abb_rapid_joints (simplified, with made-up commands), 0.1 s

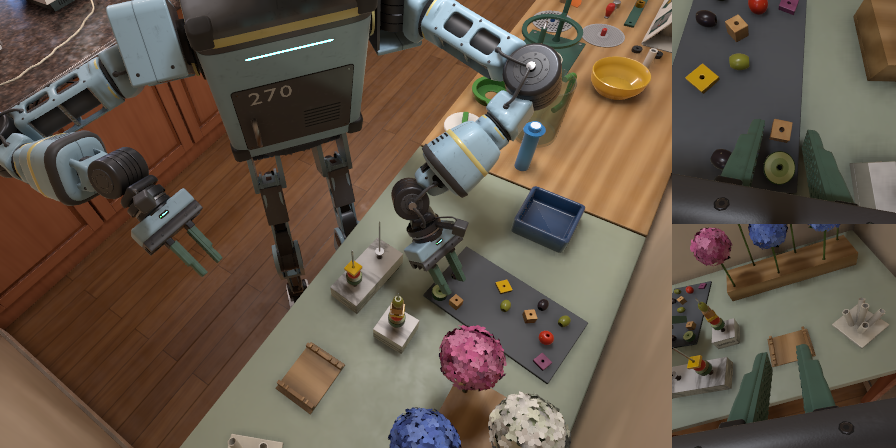R joints 52 77 -36 138 -120 47 28, 449 -242 291, 67 46 -58, 57 -82 0, 24. L joints 105 31 -124 109 36 -76 -56, 515 206 77, 58 27 -77, 43 -90 1, 36. Torso joints 475. Base. Camera 941 -108 972, -59 11 -80, 28 96 -7
T_ROB_R: MoveAbsJ [51.7,76.6,-35.6,137.8,-120.4,47.3,28.2], v10, fine, tool0;
T_ROB_R: g_MoveTo 23.8;
T_ROB_L: MoveAbsJ [104.8,30.9,-123.9,109.0,36.2,-75.9,-55.7], v10, fine, tool0;
T_ROB_L: g_MoveTo 35.9;
Set_torso [475.5];
Set_base [0.0,0.0,0.0];

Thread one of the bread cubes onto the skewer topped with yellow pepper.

T_ROB_L: MoveAbsJ [104.6,30.3,-123.8,107.5,36.2,-75.8,-56.3], v80, fine, tool0;
Set_base [-0.2,-0.2,0.0];
